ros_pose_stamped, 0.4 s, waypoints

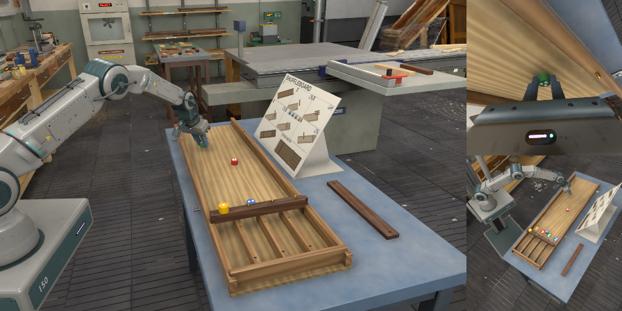R 458 657 884, 23 38 -89, -86 52 0, 24. Base. Camera 604 -629 1419, -2 91 -42, 100 0 -3
pose: {position: {x: 0.4581, y: 0.6573, z: 0.8843}, orientation: {x: -0.479, y: 0.847, z: 0.112, w: 0.201}}
gripper: {position: 0.0242}
base: {forward: 0.0000, left: 0.0000, turn_left: 0.000}

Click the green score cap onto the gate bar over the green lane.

pose: {position: {x: 0.4864, y: 0.5950, z: 0.9197}, orientation: {x: -0.437, y: 0.869, z: 0.102, w: 0.206}}
gripper: {position: 0.0000}
